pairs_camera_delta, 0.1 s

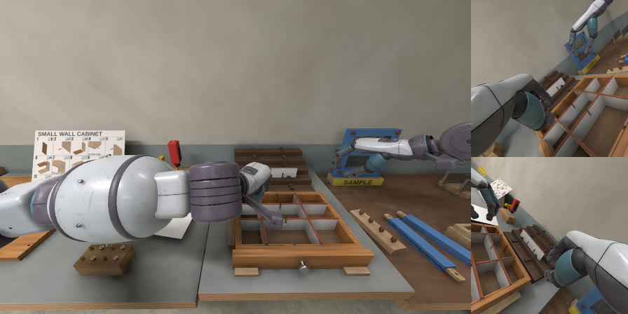R 373 50 536, -22 71 67, -54 -66 52, 20, tips 22 52 151, 30 96 155, 6 90 155. L 70 119 475, 16 66 74, -41 72 -56, 19, tips 23 -53 151, 30 -96 155, 6 -90 155. Camera 448, 0 -90 -44

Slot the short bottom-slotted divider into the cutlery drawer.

R: position x=-47 y=-6 z=+32 rotation rx=+0.5 ry=+5.4 rz=+2.7 grip=-1 thumb thumb_x=+0 thumb_y=+0 thumb_z=+0 index index_x=+0 index_y=+0 index_z=+0 | L: position x=-51 y=-19 z=+8 rotation rx=-0.5 ry=+4.7 rz=+1.8 thumb thumb_x=+0 thumb_y=+0 thumb_z=+0 index index_x=+0 index_y=-1 index_z=+0 middle middle_x=+0 middle_y=+0 middle_z=+0
